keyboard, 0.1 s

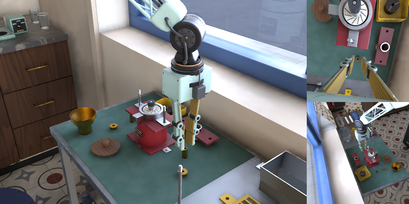R 86 606 833, 0 100 0, 81 0 59, 30. Base. Camera 677, -1 49 87, 100 2 0

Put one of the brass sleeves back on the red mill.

> f7 s1
